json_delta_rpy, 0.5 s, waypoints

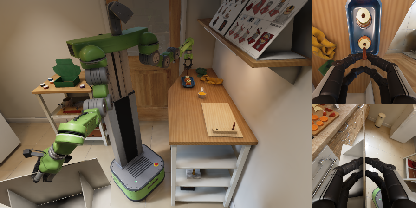R 362 -623 1124, -44 -53 -72, -87 45 20, 0, tips 19 -5 146, 18 8 146, -18 8 146, -18 -5 146. L -34 815 1007, 0 0 -100, -76 -65 0, 5, tips 19 11 146, 18 -9 147, -18 -5 145, -18 5 145. Base. Camera 947 -553 1662, -62 56 -55, 70 72 -5

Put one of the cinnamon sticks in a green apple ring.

{"right": {"position": {"x": 0.0, "y": 0.3, "z": 0.7}, "rotation": {"roll": 0.0, "pitch": 0.1, "yaw": 0.0}, "thumb": {"thumb_x": 0.1, "thumb_y": 12.8, "thumb_z": -6.7}, "index": {"index_x": 1.0, "index_y": -22.1, "index_z": -13.0}, "middle": {"middle_x": 1.0, "middle_y": -24.0, "middle_z": -14.0}, "ring": {"ring_x": 1.0, "ring_y": 20.0, "ring_z": -11.0}}, "left": {"position": {"x": 7.4, "y": -8.0, "z": -8.2}, "rotation": {"roll": 0.1, "pitch": 0.0, "yaw": 0.0}, "grip": 0.00, "thumb": {"thumb_x": 0.0, "thumb_y": -13.2, "thumb_z": -6.0}, "index": {"index_x": 0.0, "index_y": 20.4, "index_z": -9.8}, "middle": {"middle_x": 0.0, "middle_y": 16.9, "middle_z": -9.3}, "ring": {"ring_x": 0.0, "ring_y": -16.6, "ring_z": -9.2}}, "base": {"forward": 0.1, "left": 0.0, "turn_left": 0.0}}
